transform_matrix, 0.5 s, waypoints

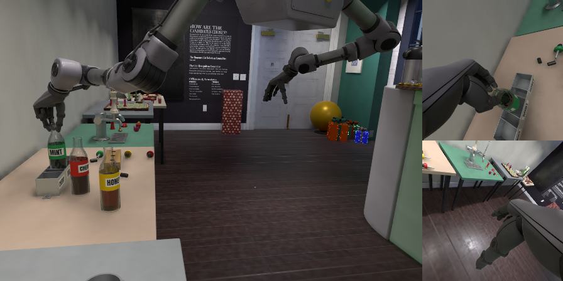R 336 -388 1040, 0 0 -100, 100 0 0, 96, tips 15 -12 123, 26 105 124, 5 106 125, -16 106 122, -40 102 103. L 556 518 960, 0 0 -100, -93 -37 0, 18, tips 15 -30 124, 22 -64 125, 5 -64 125, -12 -43 56, -28 -40 51. Base. Camera -593 760 1188, 75 -62 -24, -63 -78 3
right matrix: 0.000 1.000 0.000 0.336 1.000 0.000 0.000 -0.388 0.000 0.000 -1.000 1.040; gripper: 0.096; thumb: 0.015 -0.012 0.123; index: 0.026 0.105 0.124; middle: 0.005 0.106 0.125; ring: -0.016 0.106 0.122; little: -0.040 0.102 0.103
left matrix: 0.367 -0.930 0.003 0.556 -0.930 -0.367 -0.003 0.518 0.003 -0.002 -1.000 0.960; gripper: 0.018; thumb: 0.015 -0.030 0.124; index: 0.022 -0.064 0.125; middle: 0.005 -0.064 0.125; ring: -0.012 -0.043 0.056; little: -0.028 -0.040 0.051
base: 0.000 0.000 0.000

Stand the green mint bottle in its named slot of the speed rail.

left matrix: 0.367 -0.930 0.004 0.557 -0.930 -0.367 0.000 0.517 0.001 -0.004 -1.000 0.943; gripper: 0.004; thumb: 0.021 -0.070 0.103; index: 0.020 -0.041 0.116; middle: 0.005 -0.043 0.114; little: -0.027 -0.039 0.052
